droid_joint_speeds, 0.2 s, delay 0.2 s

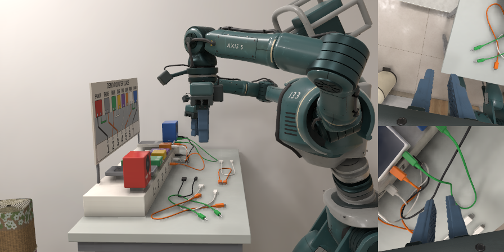R joints 107 76 -97 99 90 -94 56, 445 -437 125, 11 -6 -99, -54 -84 -1, 16. L joints -24 116 47 111 120 -99 39, 364 330 242, 0 0 -100, 0 -100 0, 22. Torso joints 365. Base. Camera 311 1211 392, 10 -99 -14, -100 -9 -3

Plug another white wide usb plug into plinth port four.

[-0.02, 0.31, 0.10, 0.45, 0.12, -0.20, 1.46, 0.86, 0.00, 0.00, 0.00, 0.00, 0.00, 0.00, 0.00, 0.80, 0.000, 0.000, 0.000, 0.00]
